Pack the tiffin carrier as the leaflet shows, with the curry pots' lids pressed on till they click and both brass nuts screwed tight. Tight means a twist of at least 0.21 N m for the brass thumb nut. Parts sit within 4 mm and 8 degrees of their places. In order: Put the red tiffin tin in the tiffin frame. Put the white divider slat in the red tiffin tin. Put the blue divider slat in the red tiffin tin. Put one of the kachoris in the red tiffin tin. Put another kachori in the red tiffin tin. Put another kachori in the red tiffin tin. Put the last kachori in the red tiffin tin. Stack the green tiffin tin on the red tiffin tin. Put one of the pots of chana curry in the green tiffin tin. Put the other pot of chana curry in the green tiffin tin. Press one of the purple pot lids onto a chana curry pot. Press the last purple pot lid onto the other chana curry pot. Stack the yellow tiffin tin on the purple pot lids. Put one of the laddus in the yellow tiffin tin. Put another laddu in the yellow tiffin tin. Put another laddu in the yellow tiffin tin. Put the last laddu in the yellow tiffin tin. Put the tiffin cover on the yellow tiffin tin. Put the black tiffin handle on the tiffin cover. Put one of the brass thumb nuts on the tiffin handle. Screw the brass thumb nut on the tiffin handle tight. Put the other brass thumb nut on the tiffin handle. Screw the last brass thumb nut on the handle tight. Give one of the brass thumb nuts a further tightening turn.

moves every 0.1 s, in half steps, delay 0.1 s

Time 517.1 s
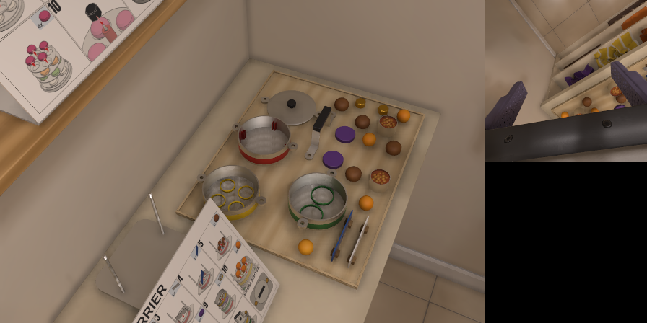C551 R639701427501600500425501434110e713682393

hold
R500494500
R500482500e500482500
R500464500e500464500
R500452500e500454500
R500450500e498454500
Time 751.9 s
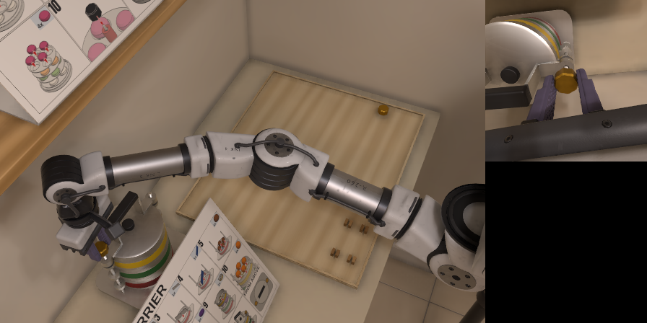C551 R418723377500600501468501405028e505679397

R498506502
R500508500
R500510500
R500510500
R500510500
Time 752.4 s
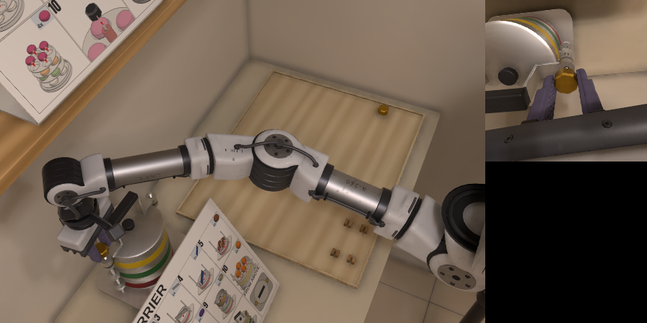C551 R418726377500600501468501405028e505681398

R500510500
R500510500
R500510500
R500510500
R500510500
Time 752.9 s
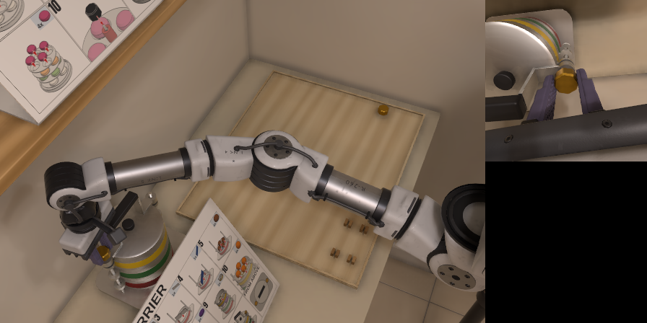C551 R418728377500600501468501405028e505682398

R500506500
hold
R500504500
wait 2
R500504500500546500500
R500504500500592500500
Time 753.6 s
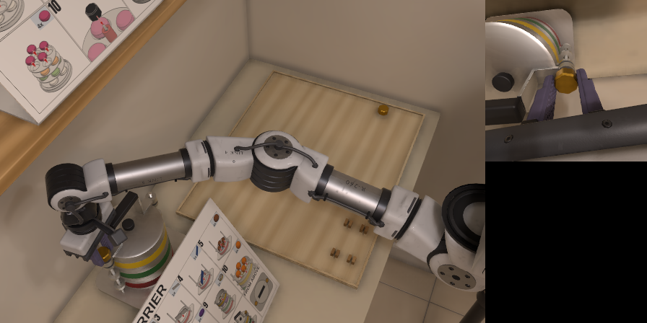C551 R418729377500600501456501410028e505682398

R500504500500610500500
R500504500500612500500
R500504500500614500500
R500504500500614500500
R500504500500614500500
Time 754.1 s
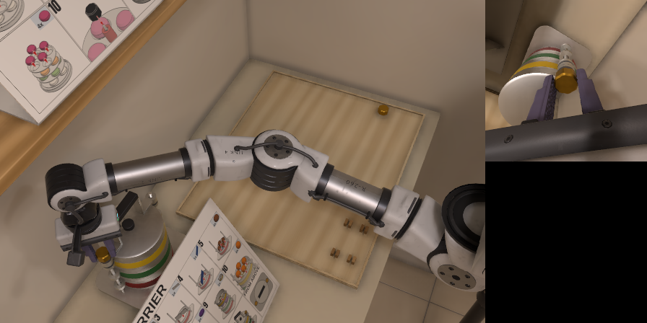C551 R418729377500600501400500492028e506681398

R500502500500614500500
R500502500500612500500
R500502500500612500500
R500502500500612500500
R500502500500612500500
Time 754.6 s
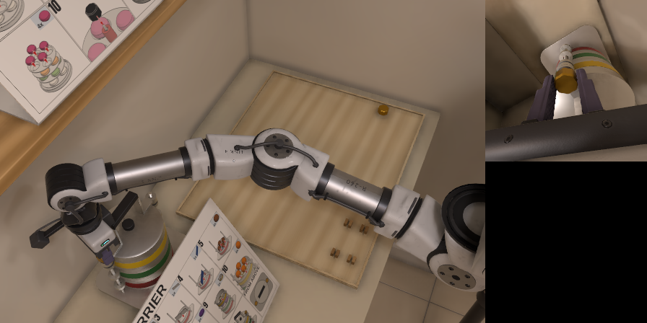C551 R418729377500600501444499583028e506680398

R500502500500612500500
R500502500500612500500
R500502500500612500500
R500502500500612500500
R500502500500612500500
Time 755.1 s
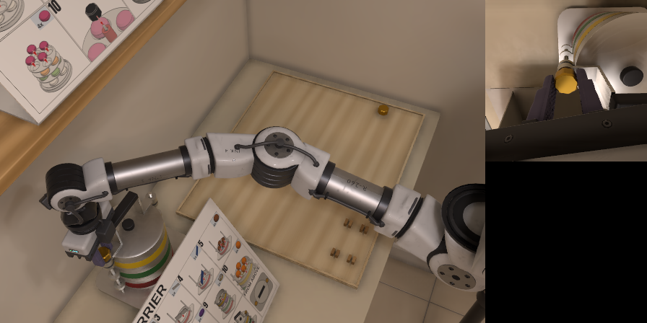C551 R418729377500600501544499590028e506679398

R500502500500612500500
R500502500500612500500
R500502500500612500500
R500502500500612500500
R500502500500612500500
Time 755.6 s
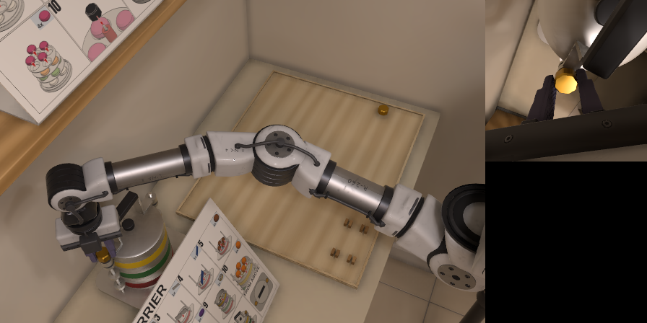C551 R418729377500600501600500507028e506677398

R500502500500612500500
R500502500500604500500
R500502500500564500500
R500502500500524500500
hold
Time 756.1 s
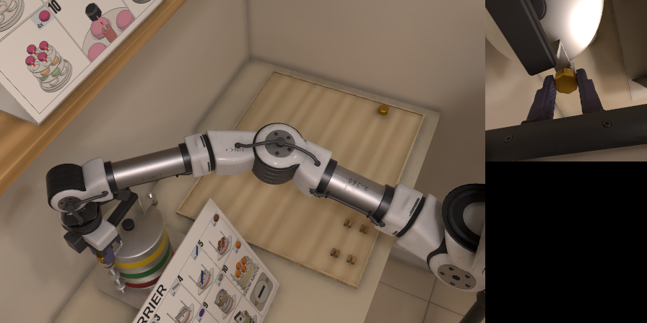C551 R418729377500600501580501440028e506676398

hold
R500502500500498500515
R500502500500498500508
hold
hold
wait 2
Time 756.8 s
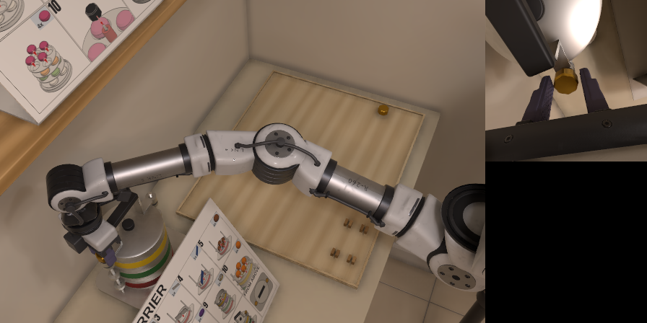C551 R418730377500600501580501440036e506676398

R500498500500494500500
R500498500500470500500
R500500500500442500500
R500500500500416500500
R500500500500398500500
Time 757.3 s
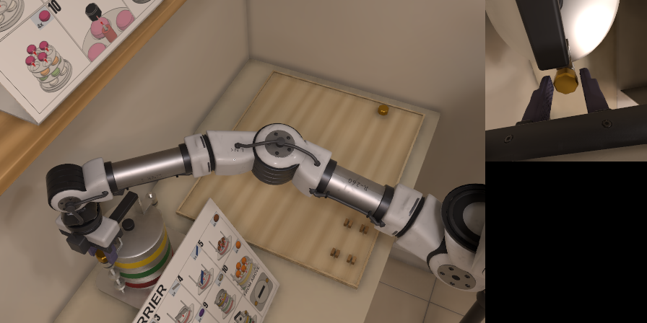C551 R418729377500600501597500476036e506677398

R500500500500390500500
R500500500500388500500
R500500500500388500500
R500500500500388500500
R500500500500388500500
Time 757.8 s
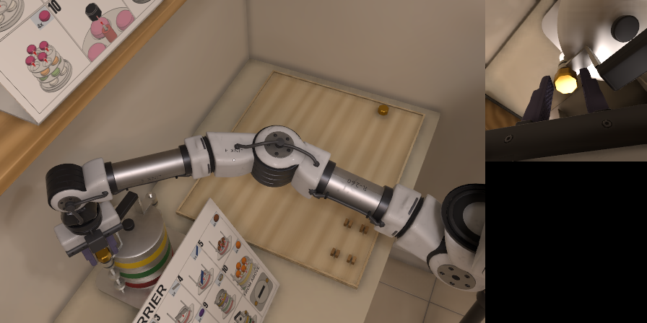C551 R418729377500600501570499572036e506678398

R498500500500388500500
R498500500500388500500
R500500500500388500500
R500500500500388500500
R500500500500390500500
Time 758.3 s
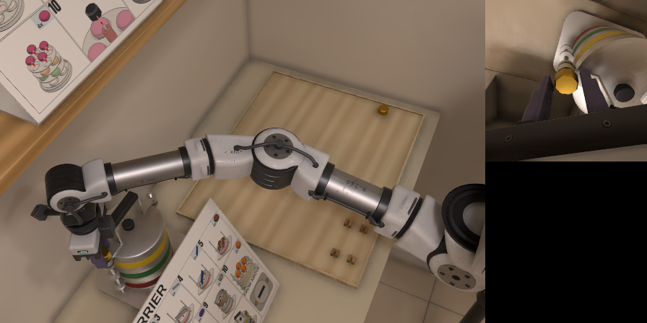C551 R418729377500600501473499596036e506680398

R500500500500390500500
R500500500500388500500
R500500500500388500500
R500500500500388500500
R500500500500388500500
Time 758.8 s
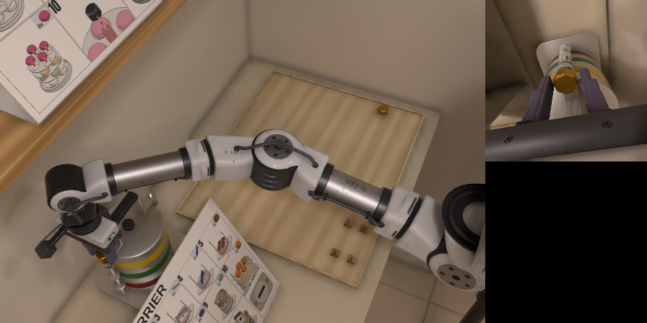C551 R418729377500600501403500525036e506681398

R500500500500388500500
R500500500500388500500
R500500500500392500500
R500500500500406500500
R500500500500426500500
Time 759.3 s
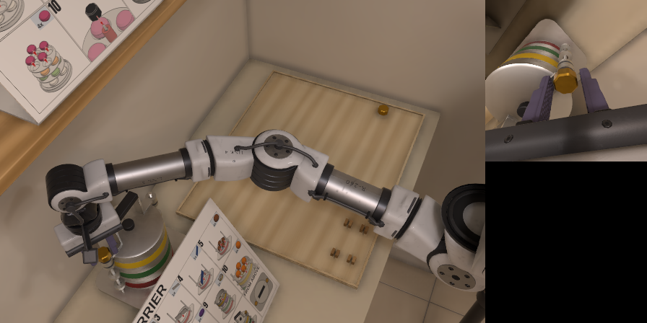C551 R418729377500600501426500432036e506682399

R500500500500458500500
hold
hold
R500500500500500498500
hold
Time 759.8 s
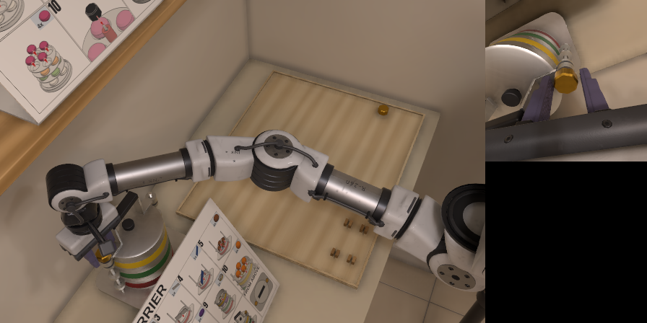C551 R418729377500600501440501420036e505682398

R500500500500500500500
hold
hold
R500498500500500500464
hold
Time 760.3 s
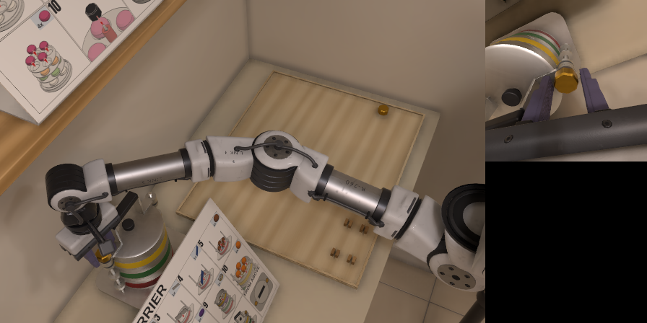C551 R418729377500600501440501420036e505682398

R500500500
hold
hold
hold
R500500500500504500500
R500500500500530500500
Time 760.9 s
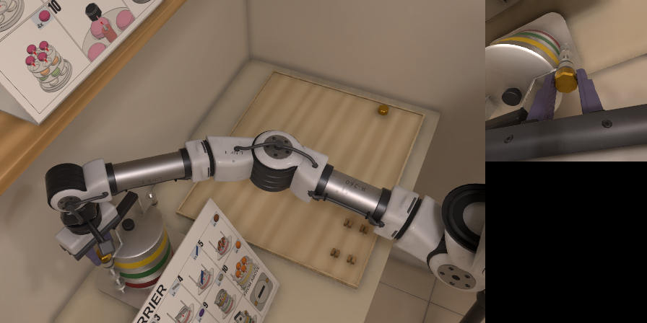C551 R418729377500600501440501420028e505682398

R500500500500558500500
R500500500500584500500
R500500500500602500500
R500500500500610500500
R500500500500612500500
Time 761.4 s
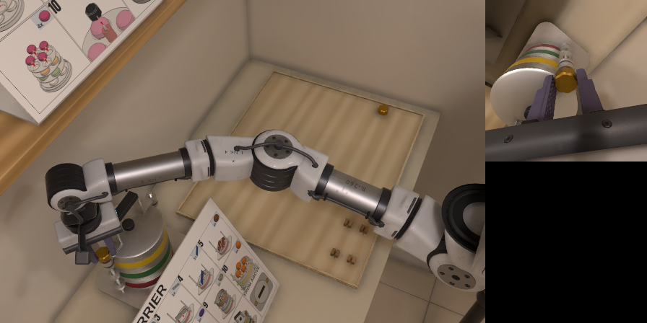C551 R418729377500600501403500477028e506681398

R500500500500612500500
R500500500500612500500
R500500500500612500500
R500500500500612500500
R500500500500612500500
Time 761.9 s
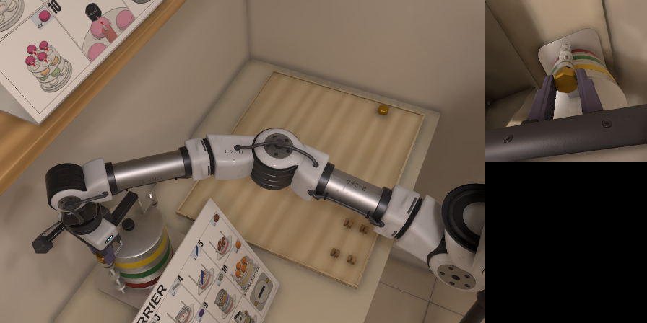C551 R418729377500600501432500573028e506680398

R498500500500612500500
R498500500500612500500
R498500500500612500500
R498500500500612500500
R498500500500612500500
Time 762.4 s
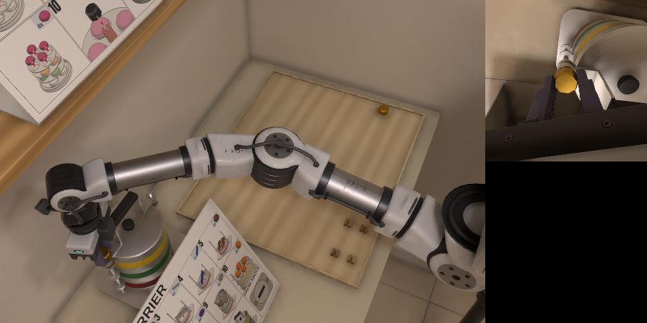C551 R418729377500600501529499596028e506679398

R498500500500612500500
R498500500500612500500
R500500500502612500500
R500500500502612500500
R500500500500612500500
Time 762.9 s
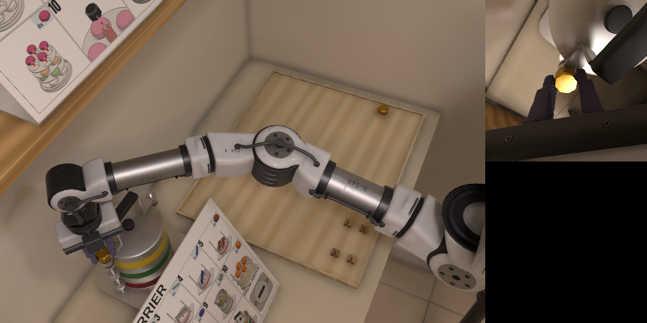C551 R418729377500600501597500523028e506677398

R500500500500608500500
R500500500500594500500
R500500500500574500500
R500500500500542500500
R500500500500516500500
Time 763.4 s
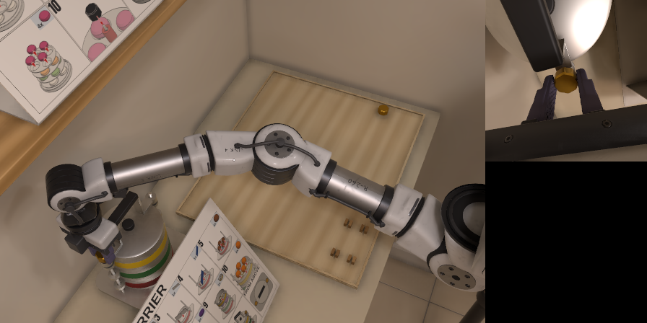C551 R418729377500600501582500443028e506676397

hold
hold
R500500500500498500515
R500500500500498500508
R500500500500500500500
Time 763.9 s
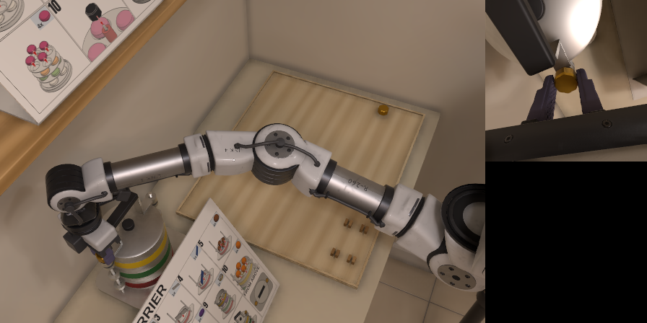C551 R418729377500600501580500440028e506676397

hold
R500500500500496500500
R500500500500470500500
R500500500500442500500
R500502500500416500500
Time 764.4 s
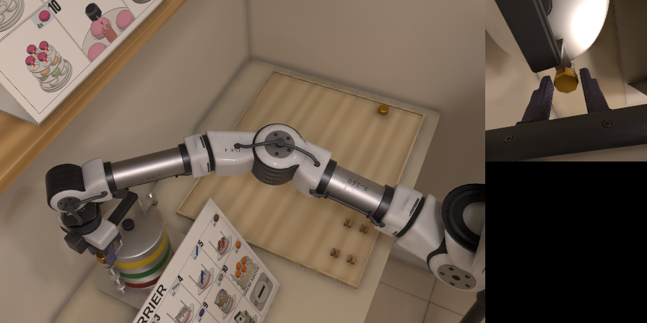C551 R418729377500600501591500459036e506676397

R500502500500398500500
R500500500500390500500
R500500500500388500500
R500500502500388500500
R500500500500388500500
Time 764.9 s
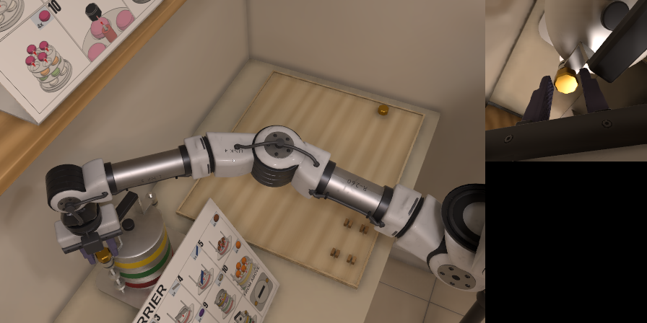C551 R418729377500600501583499555036e506678398

R500500500500388500500
R500500500500388500500
R500500500500388500500
R500500500500388500500
R500500500500388500500
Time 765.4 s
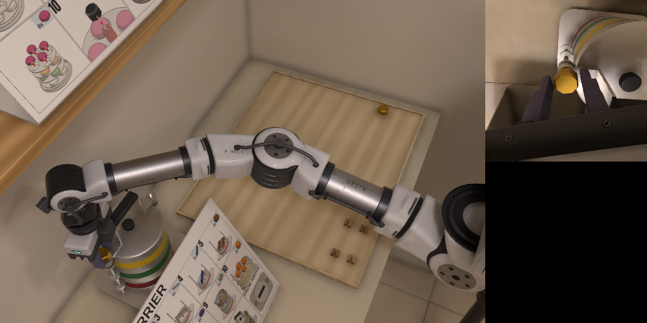C551 R418729377500600501493499600036e506680398

R500500500500388500500
R500500500500388500500
R500500500500390500500
R500500502500390500500
R500500502500388500500
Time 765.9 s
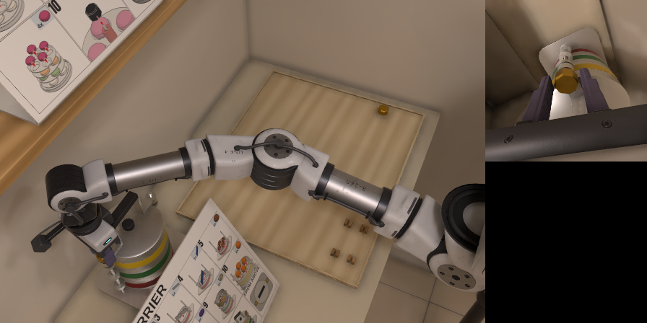C551 R418729377500600501411499545036e506681398

R500500500500388500500
R500500498500388500500
R500500500500388500500
R500500502500392500500
R500500500500406500500
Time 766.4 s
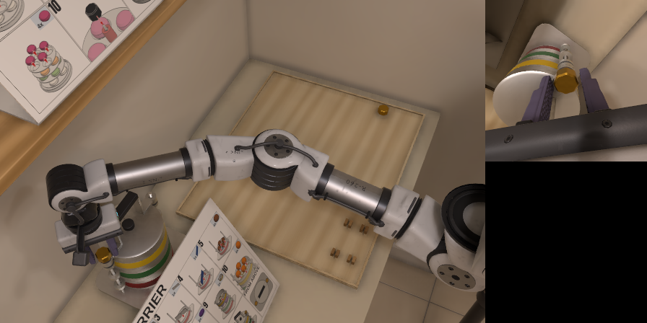C551 R418729377500600501416500445036e506682399

R500500500500426500500
R500500500500458500500
hold
R500500500500498500500
hold
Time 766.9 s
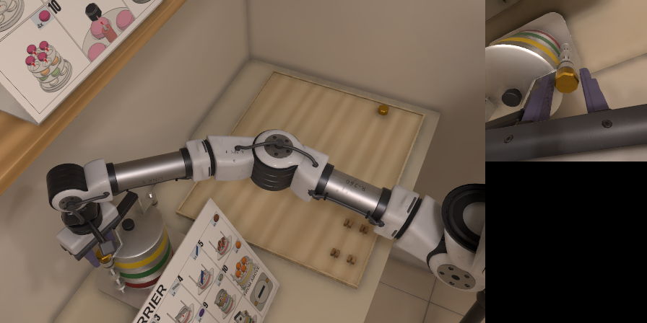C551 R418729377500600501441500420036e506682399

hold
R500500500500500500464
hold
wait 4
R500500500500506500500
R500500500500530498500
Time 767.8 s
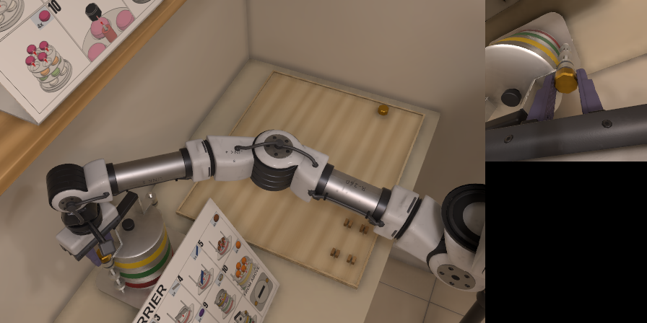C551 R418729377499600501440500420028e506682399

R500500500500558498500
R500500500500584500500
R500500500500602500500
R500500500500610500500
R500500500500612500500
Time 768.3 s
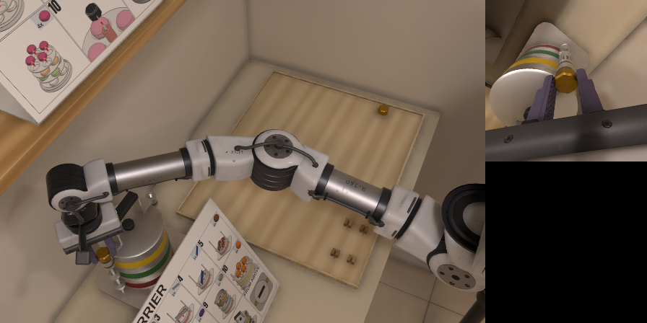C551 R418729377500600501403500477028e506681399

R500500500500612500500
R500500500500612500500
R500500500500612500500
R500500500500612500500
R500500500500612500500
